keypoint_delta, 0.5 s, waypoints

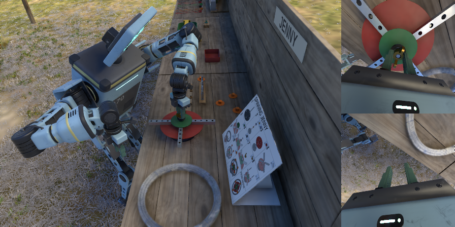R -276 765 730, 0 100 -1, 65 0 -76, 34. L -15 833 1034, -1 100 -1, 57 0 -82, 26. Base. Camera 1811, -5 62 78, 100 8 0

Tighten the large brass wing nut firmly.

R500500500 L499500501483500520518500480
